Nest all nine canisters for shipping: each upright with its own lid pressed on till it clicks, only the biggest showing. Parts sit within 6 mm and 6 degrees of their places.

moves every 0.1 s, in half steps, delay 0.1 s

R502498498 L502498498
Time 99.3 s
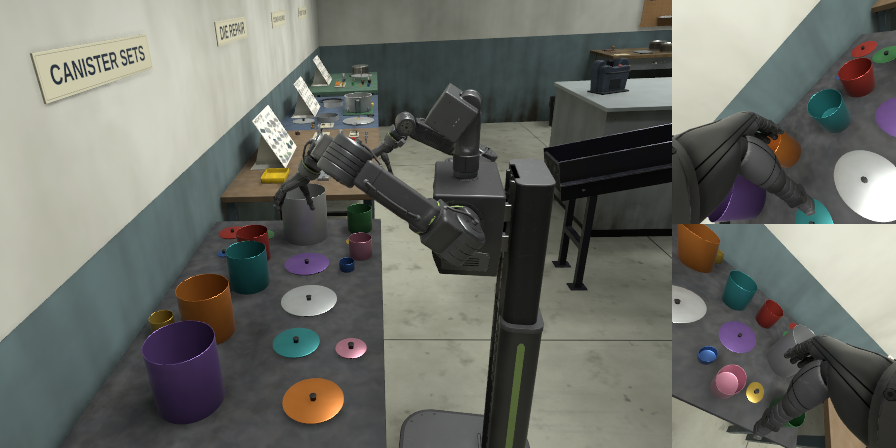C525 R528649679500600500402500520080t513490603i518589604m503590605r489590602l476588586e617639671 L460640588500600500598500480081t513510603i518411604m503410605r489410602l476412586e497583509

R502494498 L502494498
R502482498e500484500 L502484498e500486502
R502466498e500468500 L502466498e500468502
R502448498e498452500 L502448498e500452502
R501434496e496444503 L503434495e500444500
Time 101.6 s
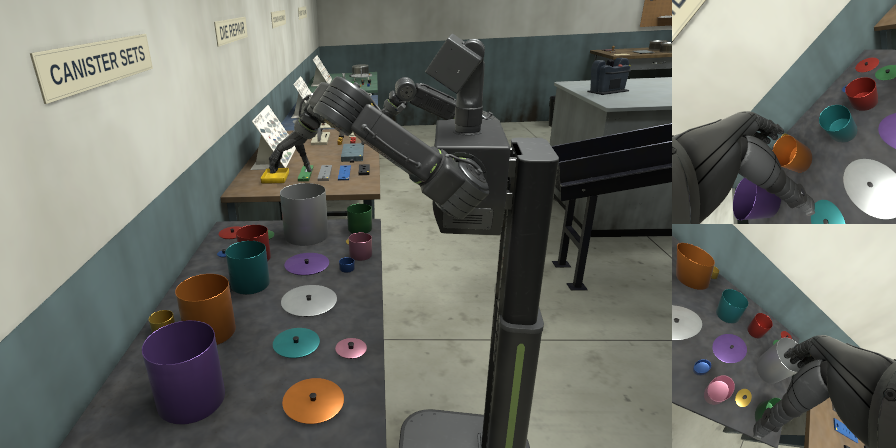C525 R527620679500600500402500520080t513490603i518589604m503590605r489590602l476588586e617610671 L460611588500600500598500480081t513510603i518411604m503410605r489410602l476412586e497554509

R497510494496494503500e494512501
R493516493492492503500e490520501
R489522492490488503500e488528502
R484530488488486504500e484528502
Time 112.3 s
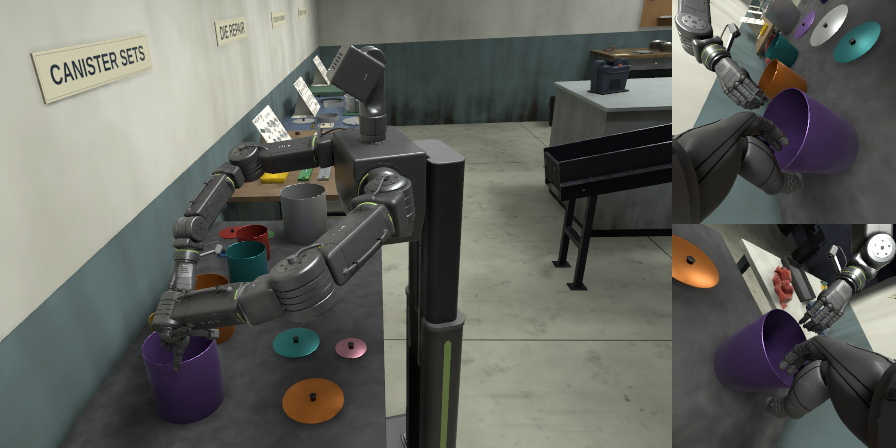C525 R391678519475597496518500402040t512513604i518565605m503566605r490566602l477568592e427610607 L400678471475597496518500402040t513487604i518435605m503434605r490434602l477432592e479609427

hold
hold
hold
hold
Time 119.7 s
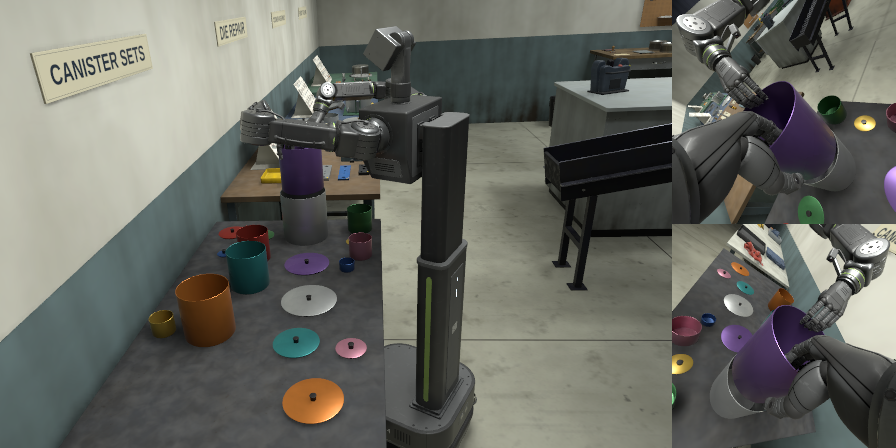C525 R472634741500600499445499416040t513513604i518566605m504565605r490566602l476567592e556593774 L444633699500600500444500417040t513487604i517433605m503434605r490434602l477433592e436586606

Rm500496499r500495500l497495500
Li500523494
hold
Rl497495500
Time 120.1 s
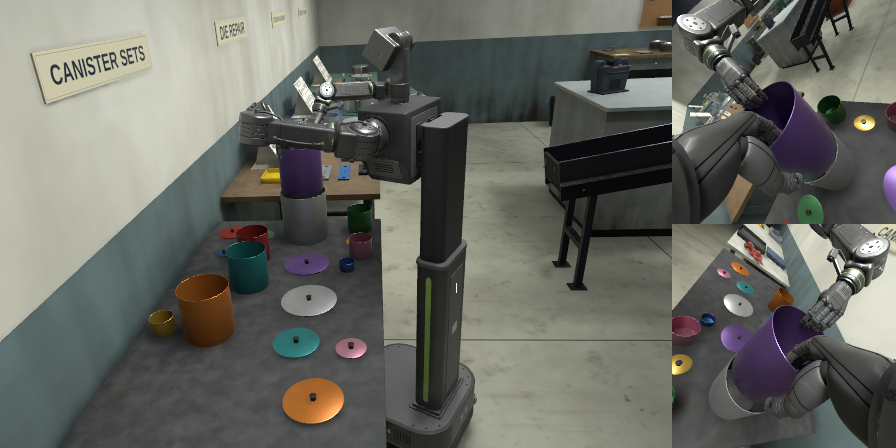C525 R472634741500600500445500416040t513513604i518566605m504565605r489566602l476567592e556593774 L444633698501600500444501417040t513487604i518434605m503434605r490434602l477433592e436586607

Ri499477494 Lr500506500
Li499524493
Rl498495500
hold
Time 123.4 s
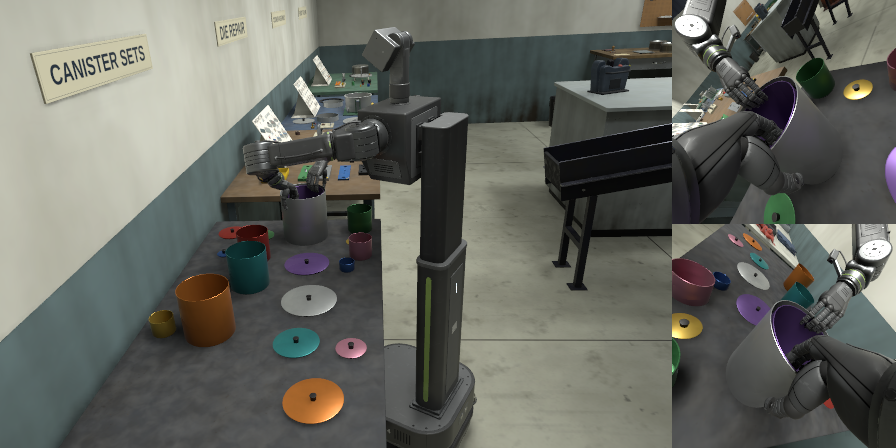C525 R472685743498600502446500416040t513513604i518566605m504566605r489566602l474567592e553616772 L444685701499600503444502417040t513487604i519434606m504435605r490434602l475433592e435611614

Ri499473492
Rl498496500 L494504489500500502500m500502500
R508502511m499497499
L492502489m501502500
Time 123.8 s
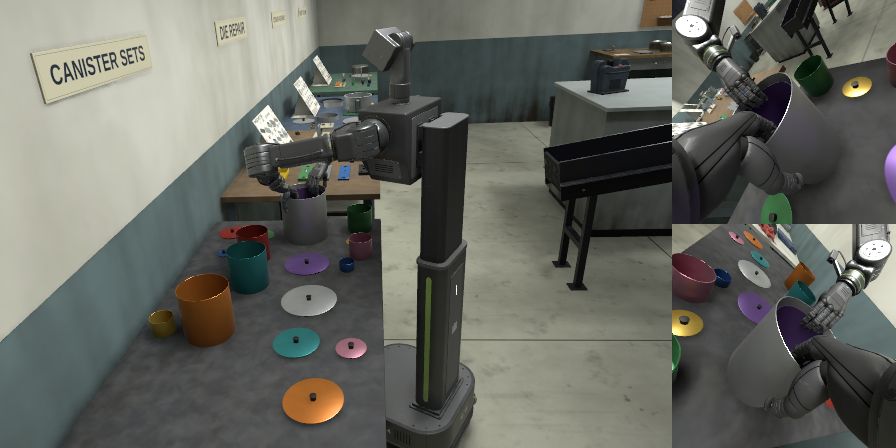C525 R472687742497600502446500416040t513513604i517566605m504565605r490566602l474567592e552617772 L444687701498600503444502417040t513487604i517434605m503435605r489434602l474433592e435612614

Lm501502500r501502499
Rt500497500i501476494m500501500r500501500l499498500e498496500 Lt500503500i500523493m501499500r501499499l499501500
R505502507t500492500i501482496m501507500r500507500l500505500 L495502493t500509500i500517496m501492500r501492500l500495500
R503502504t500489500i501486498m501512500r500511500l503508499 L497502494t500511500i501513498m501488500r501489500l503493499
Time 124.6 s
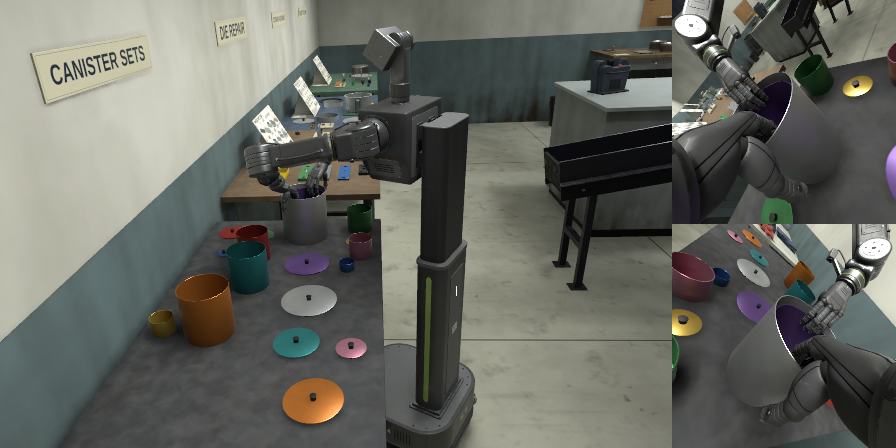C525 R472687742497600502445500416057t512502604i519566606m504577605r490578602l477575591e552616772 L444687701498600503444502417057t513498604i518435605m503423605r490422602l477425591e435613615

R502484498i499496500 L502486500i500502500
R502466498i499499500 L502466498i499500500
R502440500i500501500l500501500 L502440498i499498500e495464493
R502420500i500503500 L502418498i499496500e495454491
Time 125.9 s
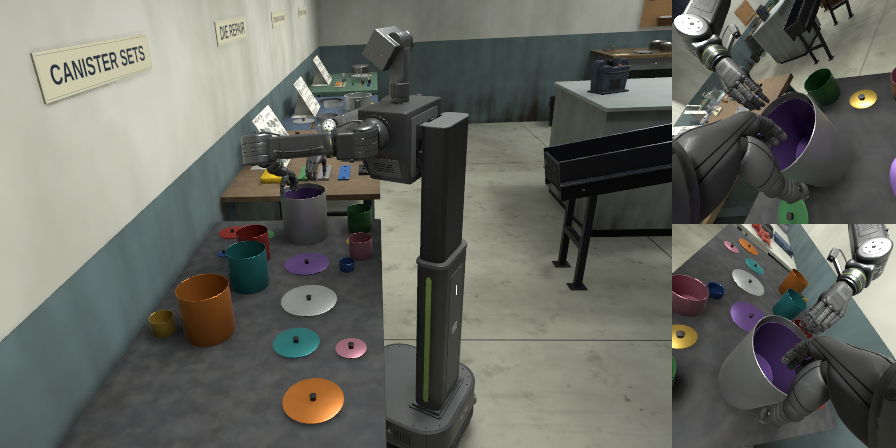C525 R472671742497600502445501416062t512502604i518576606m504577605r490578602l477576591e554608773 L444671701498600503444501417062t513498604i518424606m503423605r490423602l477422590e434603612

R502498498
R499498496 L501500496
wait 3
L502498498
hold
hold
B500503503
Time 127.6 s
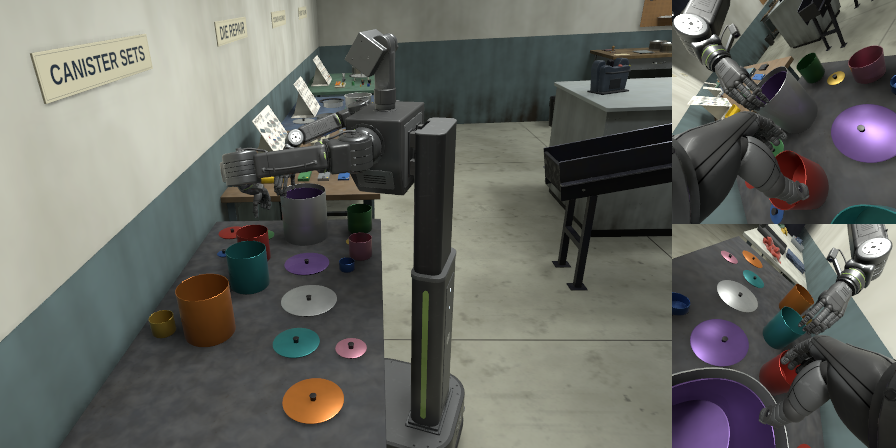C525 R440671698497600502463501407062t512502604i518576606m504577605r490578602l477576591e519608749 L421671652497600503461501408062t513498604i518424606m503423605r490423602l477422590e430603568

B497567566
B497564563
B497558558
B498549550
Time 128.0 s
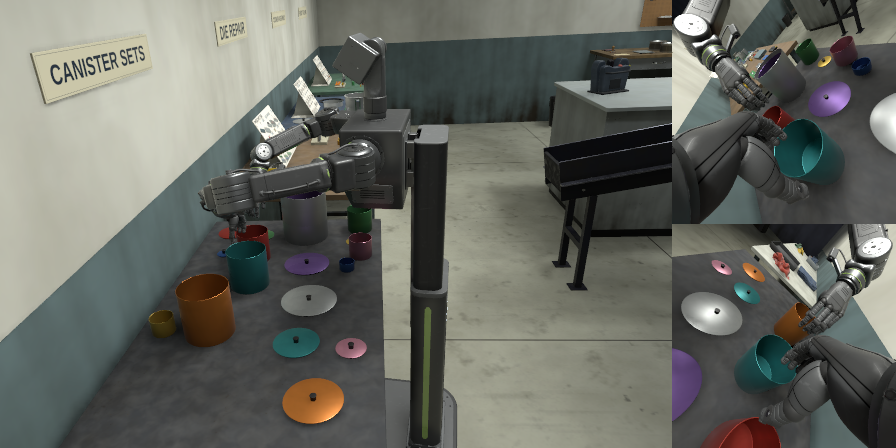C525 R419671652497600501481501402062t512502604i518576606m504577605r490578602l477576591e488608717 L409671604497600502479502402062t513498604i518424606m503423605r490423602l477422590e433603523

B499539539
B499528528
B499516515
hold
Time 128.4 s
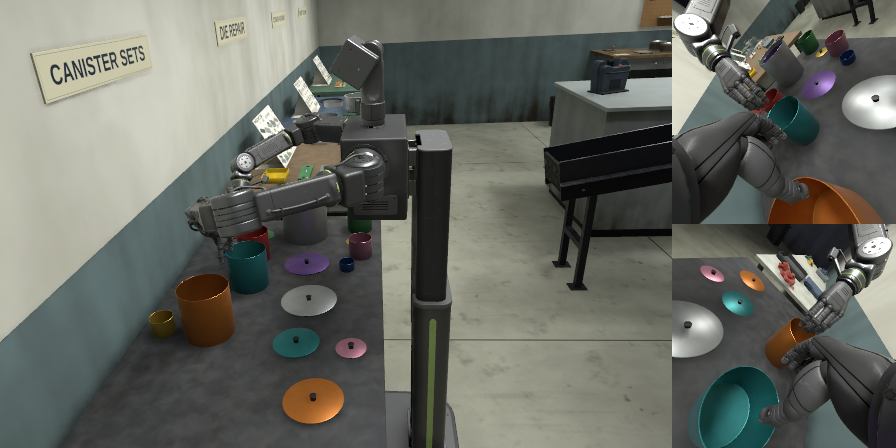C525 R412671625497600501491501400062t512502604i518576606m504577605r490578602l477576591e471608694 L406671576497600502489502401062t513498604i518424606m503423605r490423602l477422590e439603495

hold
hold
hold
hold
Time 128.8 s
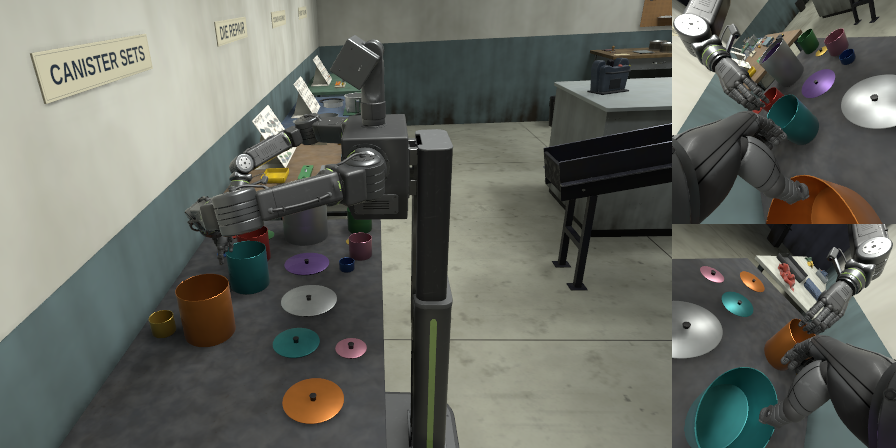C525 R411671626497600501491500400062t512502604i518576606m504577605r490578602l477576591e470608692 L407671577497600501489501401062t513498604i518424606m503423605r490423602l477422590e440603493

hold
hold
hold
hold
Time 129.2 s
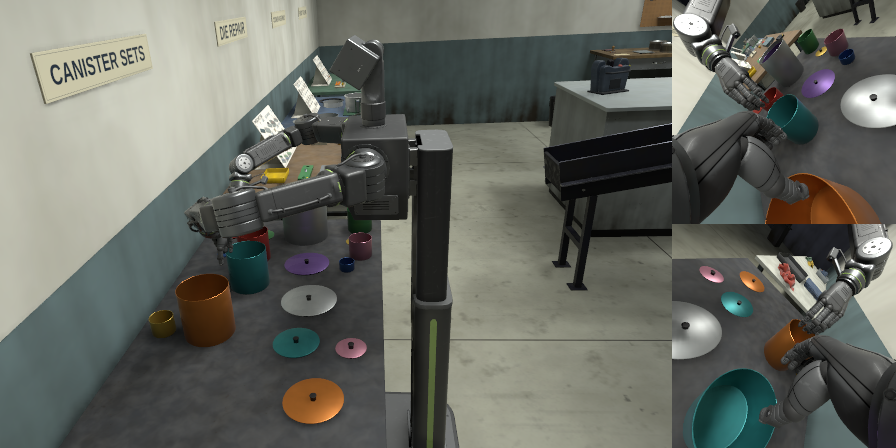C525 R411671625497600501491501400062t512502604i518576606m504577605r490578602l477576591e470608692 L407671576497600502489501401062t513498604i518424606m503423605r490423602l477422590e440603493

R495504481501500504500t500507500i500496500m500494500r500495500l500495500 L496504484501500504500t500493500i500505500m500506500r500506500l500509501
R488512457501500506500t500511500i500491500m500489500r500489500l500495500 L488512463501500506500t500489500i500510500m500511500r500511500
R477522425502500512500t500506500i500490500m500493500r500489500l500497500 L476522433500500512500t500493500i500502500m500502500r500505500l499504501
R467530400500500516500t500505500i500497500m500495500r500495500l499501499 L468530410500500516500t501478497i500510499m500505499r500505500l499502500
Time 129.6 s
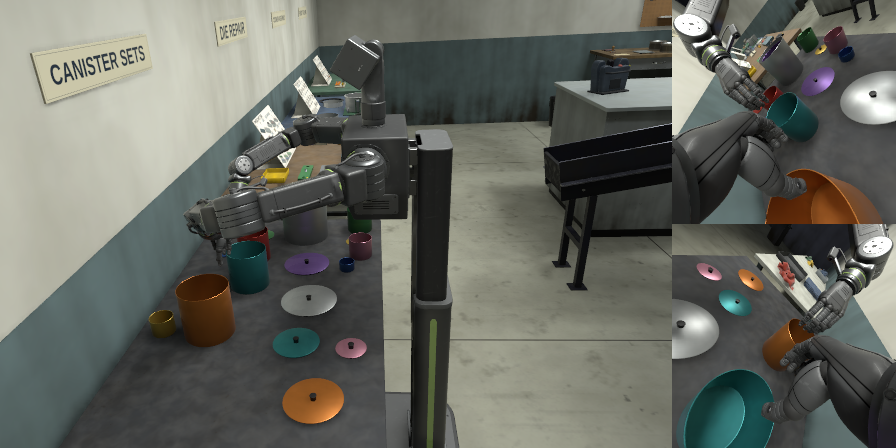C525 R410672622495600501491501400048t513509604i518570606m504569605r490570602l478569593e468609691 L405672574495600502489501401048t513491604i518430606m503430605r490430602l478430591e441604492

R460536381501500520500t500501500m500499500r500498500l499501498e434516425 L462536394501500518500t500498500i500503500m500504500r499503500l500502500e537522448
R459538373501500522500t501511499i500496499m500497499r500499500l499499498 L459538389501498520500t501490499i500507500l500503500e537524450
R459538373501502522500t500501500i500498500m500498500l499505498 L457538389501498520500t500507501i500499500r500502500e538524454
R459536377501502522500t500508499i500495499m500497499l499500499 L460536395499498520500i500499500e538526458
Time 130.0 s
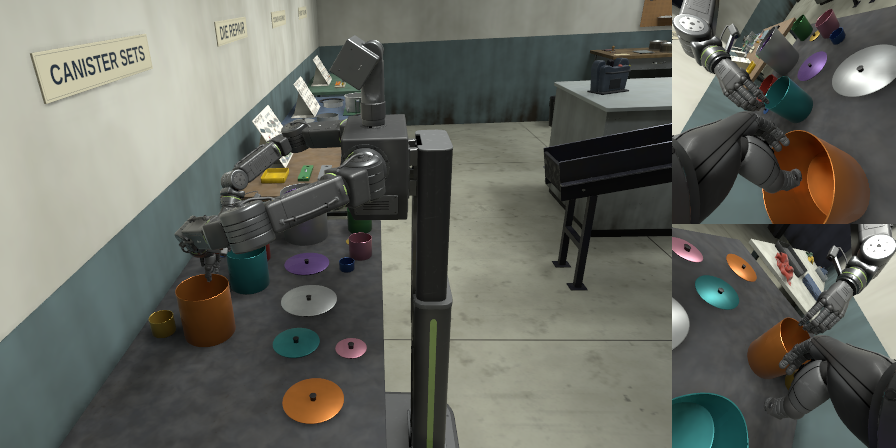C525 R403678604485599502491501400039t513515604i518566605m504566605r490567602l477568592e459611680 L398678557485599503490501401034t513481604i518436606m503434605r489434602l477432592e446607483

R466532394499502518500t500497500i499500500m500500501 L466530408499500518500i500499500e530522469
R474524417500500516500i500501500 L475524429498500514500
R484514450t500496501i500501501 L485514456
R494506475
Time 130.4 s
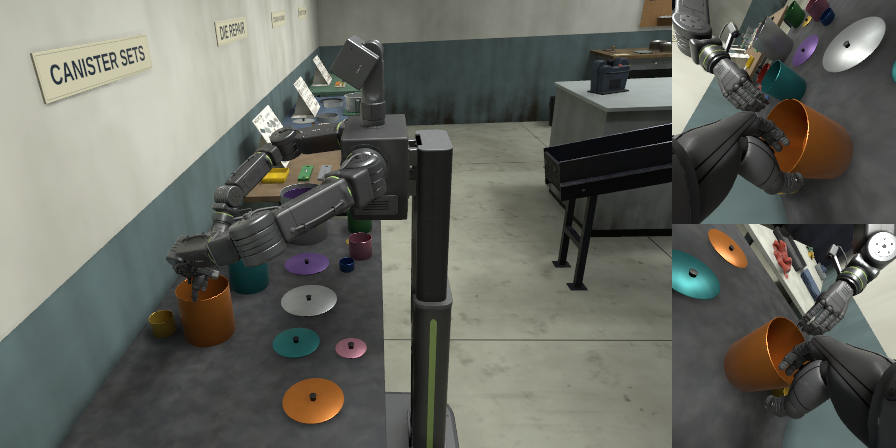C525 R397683587476597503490500401039t513514604i517566605m504566606r490566602l477568591e451614666 L392683543475597503490500401040t513487604i518435605m503434605r490434602l477432592e452611477

L499500496500500502500
R502500502498500502500
L502498502
hold
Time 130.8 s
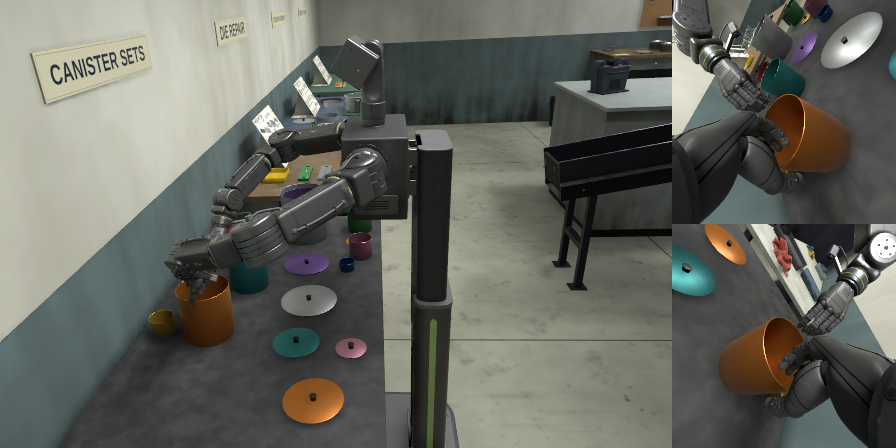C525 R396684585474597503490500400040t513513605i518565606m504566606r490566602l477568591e449614663 L392683541474597503490500401040t513487604i518435605m503434605r490434602l477432592e453612476

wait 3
L503498504
R503498504
hold
hold
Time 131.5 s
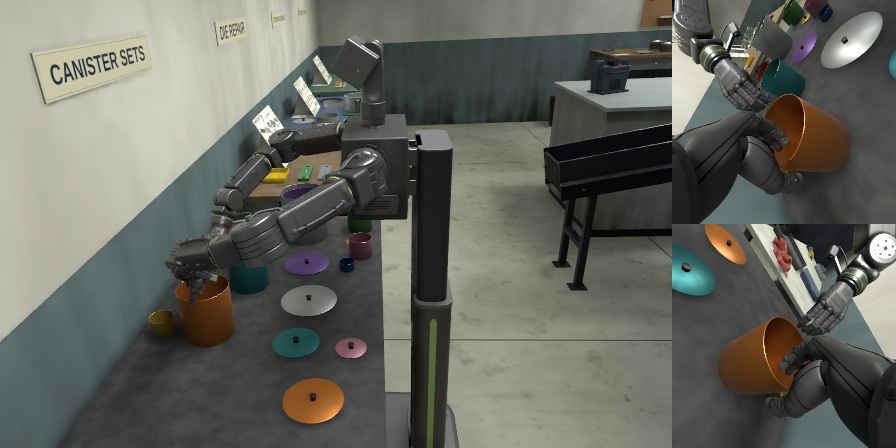C525 R396684585474597502490500400040t513513605i518565606m504566606r490566602l477568591e450614663 L392683541474597503490500401040t513487604i518435605m503434605r490434602l477432592e453612476

hold
R497508496500500486500 L497508507498500486500
R491518491498500472500 L493518509496500472500
R491532491496500458500 L491532509496500458500
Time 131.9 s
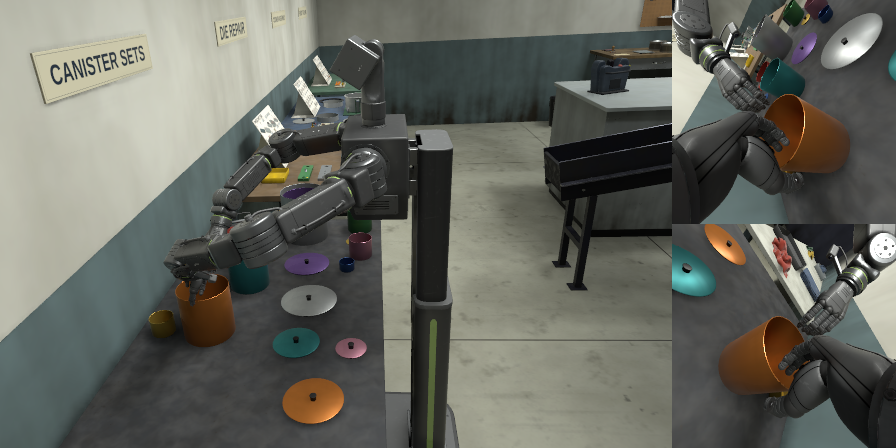C525 R396684585477597503490500400040t513513605i518565606m504566606r490566602l477568591e449615663 L391684541477597502490500401040t513487604i518435605m503434605r490434602l477432592e453612477

R493542493496500456500 L493540507496500456500
R498544500495500468500 L496542503497498468500
R503540504 L500538500
R505528509 L503528493
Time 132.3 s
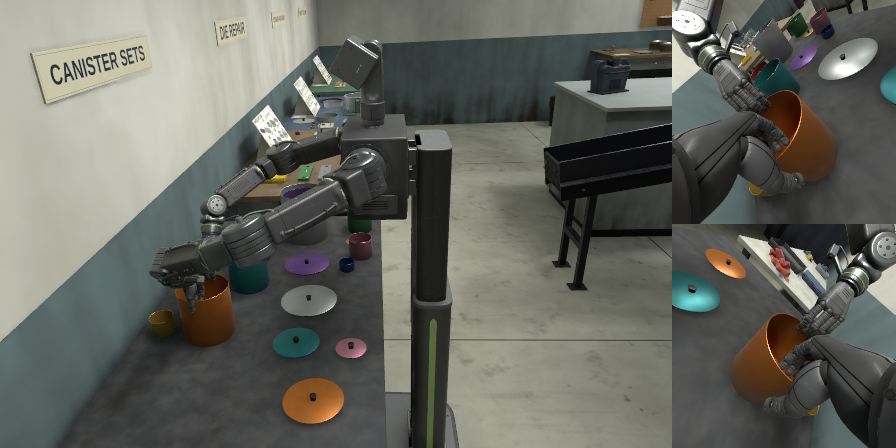C525 R394691584499600500490500400040t513513605i518565606m504566606r490566602l477568591e448622654 L390691542499600500490500401040t513487604i518435605m503434605r490434602l477432592e446616486

R506514515 L504514487
R507504519500500500500 L502504484
R505500519 L500500484
R504500516i500499499 L500498488
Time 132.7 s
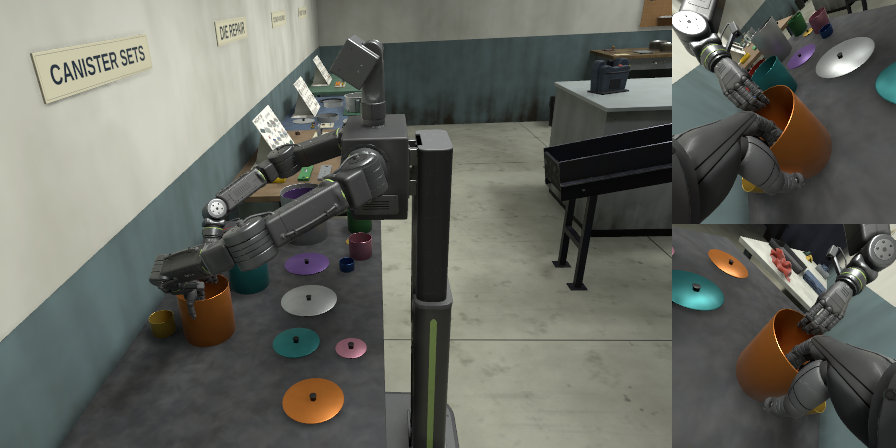C525 R395694586500600500490500400041t513513605i518567606m504566606r490567602l477569591e449625654 L391694540500600500490500400041t513487604i518433606m503434605r490434602l477432592e446619487

R502500514 L501498490
Ri500496499m500498499l500497501 Ll500502500
Ri500494499r500497499l500496501 Li500505499
Ri500493499r500496499l500494501 Li500506499r500504500l500504501
Ri500492499m500496499r500495499 Li500507499m501504499l499505501
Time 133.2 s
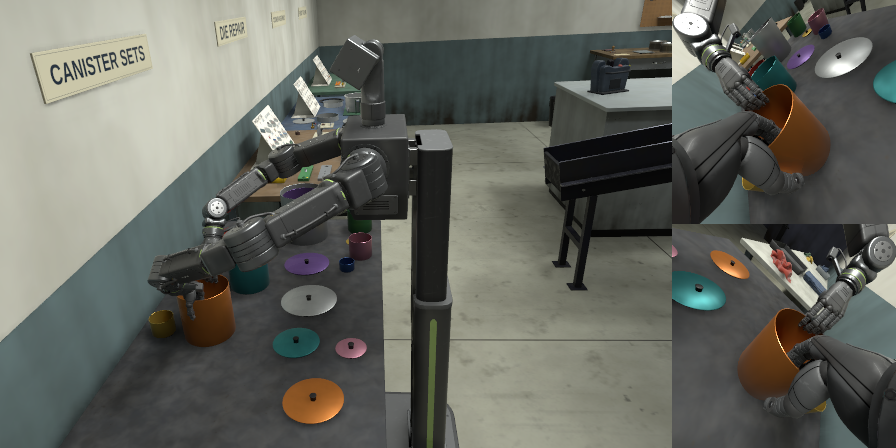C525 R395694587500600500491500400044t513513605i518570605m504568605r490569602l477571591e450625655 L390694539500600500490500401044t513487604i518430605m503432606r490431602l477429591e446619487

Ri500491500m500495499r500495500l500493501 Li499508499r500505499
Rr500494500l500493501 Li499509499m501505499l499506501
R503496510i500490499m500495499l500492501 L501496496r499505499
R503490510i500490499 L501488494i500510500r500506499l500506500e496490501
R507474517i500489499m500495499r500494499 L504472499498500500500m500505499l500506500
R510450527500504500500i500489499l500493501e501466536 L507450509i500511499m500506499l500507500
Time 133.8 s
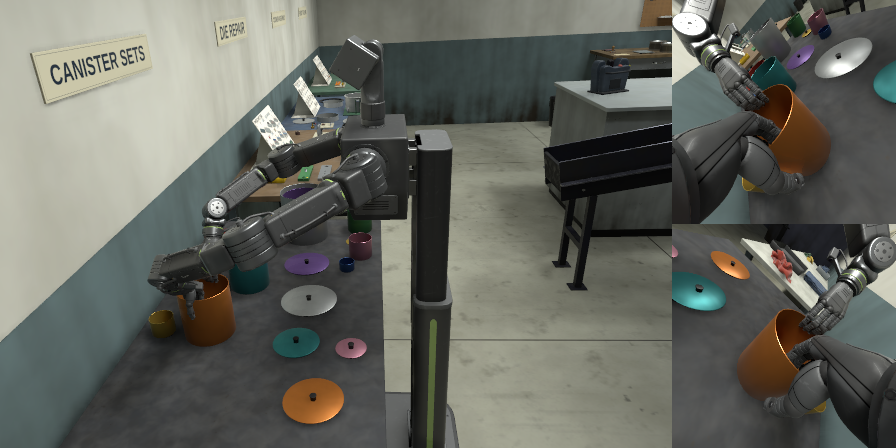C525 R395693587500600500491500400042t513513605i518568605m503567605r489567602l477569592e449625655 L390693540500600500489500401043t513487604i517431605m504433605r489432602l477431592e446619487

R519426546500506500500m500495499r500494499e507450562 L512426529500502500500i500511499r500506499
R528406565500508500500i500488499l499493500e516438583 L517404548500504500500i500512499l499507501
R536392582500510500500m500495499e531430601 L522390564500506500500r500506500
R539386589500512500500i500488498l499493500e539430601 L525384571500506500500m500506499
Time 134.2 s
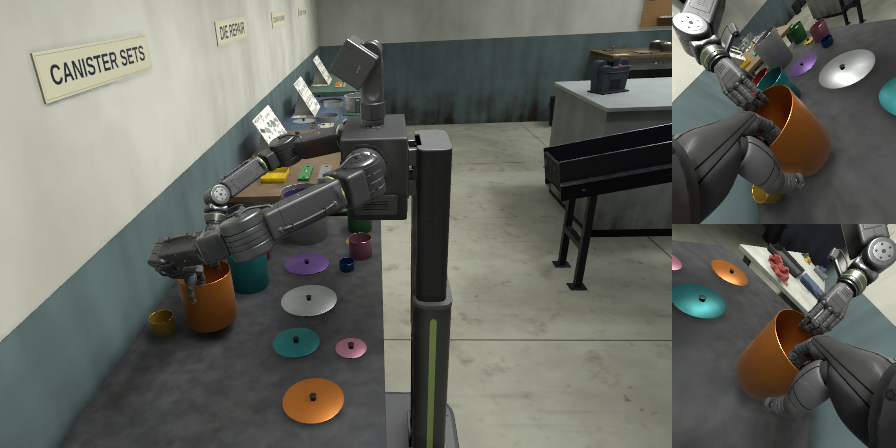C525 R398682592500600500489500401041t513513605i518568606m503566605r489567602l477568592e450619663 L392682545500600500487500401042t513487604i518432606m503434605r489433602l477432592e446613486

R542384591500512500500e544432595 L525384573500506500500i500513498r500506500
R542384591500512498500i500487498e554436591 L525384571500506500500
R544390595500512498500r501494499 L526390577500508500500r500507499
R549404602502514498500i500487498 L529402585500508500500i500514498e476452540
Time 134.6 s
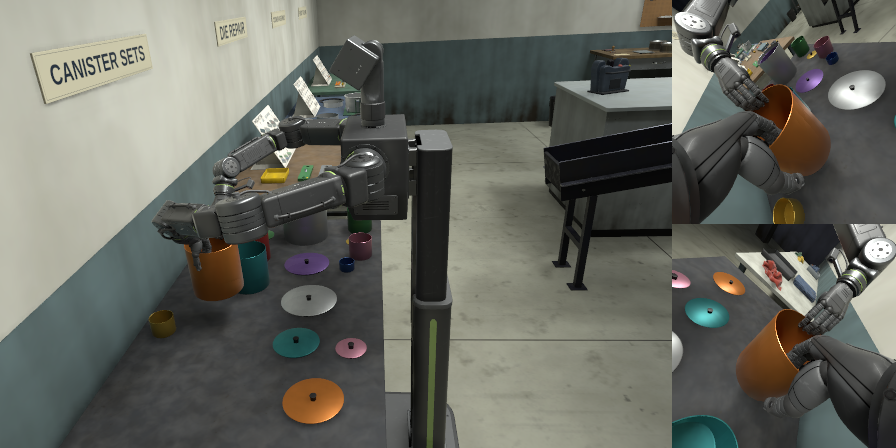C525 R404664605499600499484499401041t513513605i518567605m503566605r489567602l477568592e457607678 L396663558500600500482500402042t513487604i518432606m503434605r489433603l477432592e443604487

R553420613502514498500 L530418597500510500500l499507500e473458550
R559434623502516498500i500486498l499493501 L534434608500510500500e469464563
R562444630500516498500 L535444616500512500500i500515497m500506499r501507498e468470573
R564448632500516500500i500485498l499492501 L536448618500512500500e470472581
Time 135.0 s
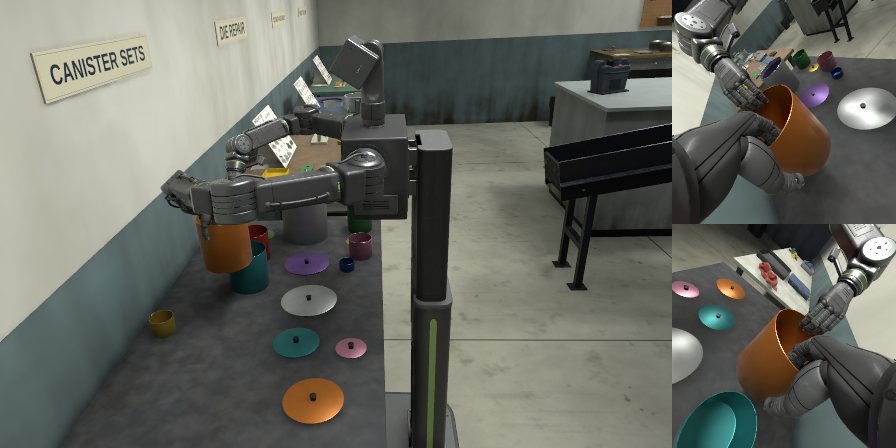C525 R412651621500600500477500403041t513513605i518567605m503566605r490567602l477568592e469600692 L401651575500600500475500403042t513487604i518432606m503434605r489433602l477432592e439597495

R564450632500516500500r500494499 L536450618500512500500i500515497
R564452630502516500500l498492500 L537452616500512500500i500515497m501506499
R560456618502516498500i499484497 L534456604500510502500
R551462600502514498500 L527462587500508502500i500516497l498507501e487480577
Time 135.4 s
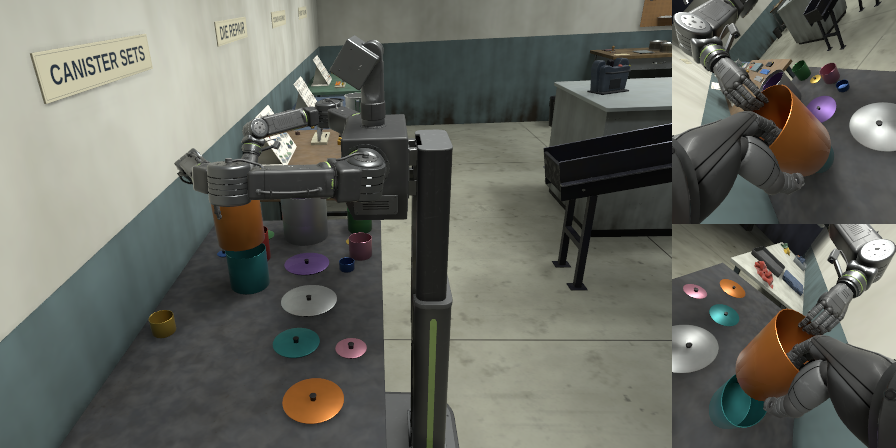C525 R421643641499600500470499405041t513513605i518567605m503566605r490566602l477568592e487598703 L407643596501600500467500405041t513487604i518433605m503434605r490434602l477433592e434592509

R537472573r500493499l498492500 L519472558
Ri500484497 Li500517497
R511492523i500484497l499492500 L500492502
hold
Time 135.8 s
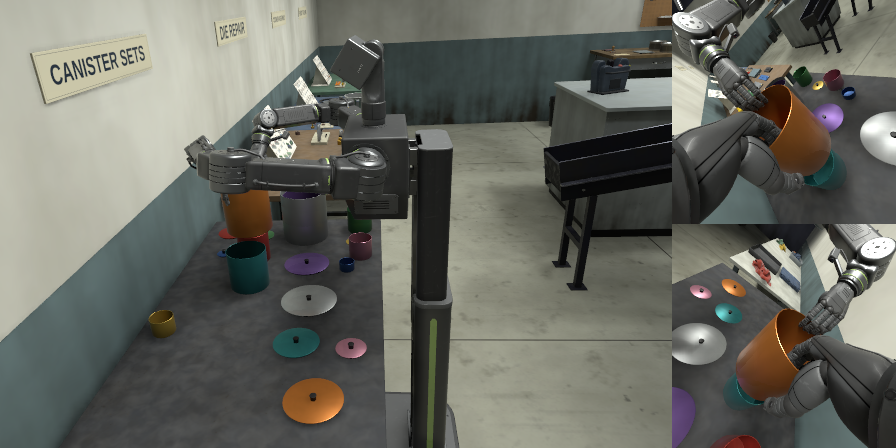C525 R427639651500600500466500406041t513513605i517567605m503565605r489566602l476568592e498598707 L410639607500600499464499407041t513487604i518433605m504434605r490434602l476433592e433590520

R505498507500504500500i500483497 Li500518497r500507499
Rm501496500l498492501
hold
Li499518497m500506498r500506500
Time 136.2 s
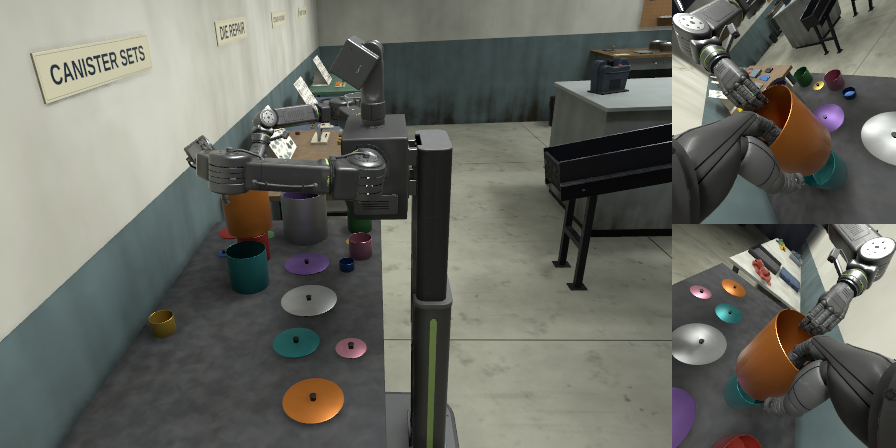C525 R427639651500600500466500406041t513513605i517567605m503566605r489566602l476568592e499598707 L410639608500600500464500407041t513487604i518433605m504434605r490434602l476433592e433589521

Ri500482497l499491500 B499495498
Rm500496499 L496500484500498500500 B498486493
Li500519497l498507500 B496474488
Rr500494499 Lr500506499 B495464483
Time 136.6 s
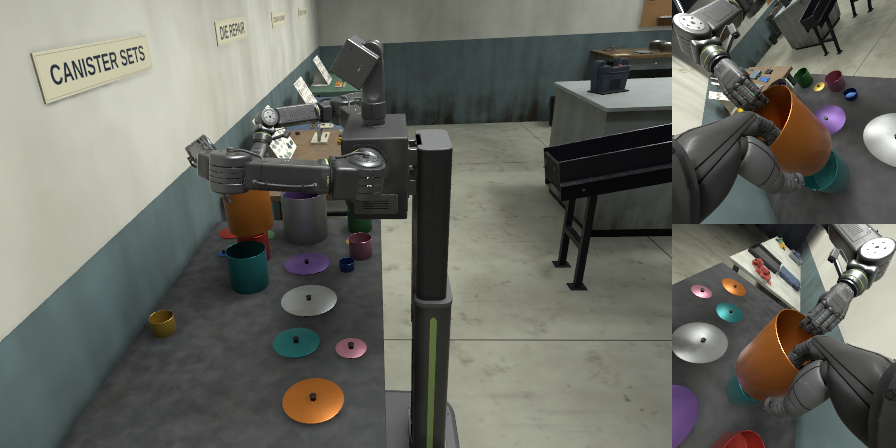C525 R428639655500600500465500406041t513513605i517567605m504565606r489566602l476567592e500598710 L411639611500600501462501407041t513487604i517433605m503435605r489434603l476433592e433589524

L500498502 B493456479
Ri501481497 L500498498i500519496 B492449475
Lm500505499 B490443473
Ri500481496 B490439471
